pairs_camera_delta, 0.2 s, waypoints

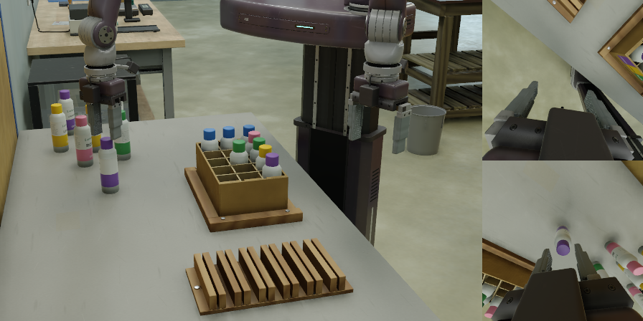R -306 -66 1450, 0 93 37, -86 -19 47, 47. L 265 -41 1255, 0 93 37, -68 -27 68, 94. Base. Camera 625, 0 -93 -37

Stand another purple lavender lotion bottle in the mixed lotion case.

R: position x=+0 y=+16 z=+6 rotation rx=-0.1 ry=+0.0 rz=+0.1 | L: position x=+0 y=+0 z=+0 | base forward=+0 left=+0 turn_left=+0.0
